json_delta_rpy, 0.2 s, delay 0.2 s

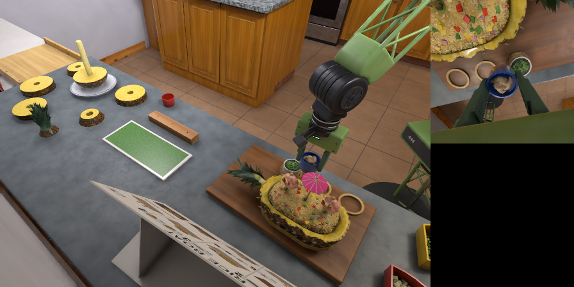R 722 179 98, 1 0 -100, 71 -70 1, 51. Base. Camera 1017 661 650, -5 -72 -69, -100 8 -1

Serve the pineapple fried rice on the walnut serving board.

{"arm": {"position": {"x": -6.9, "y": 6.5, "z": -11.1}, "rotation": {"roll": 0.3, "pitch": -0.2, "yaw": 0.0}, "grip": 0.40}}
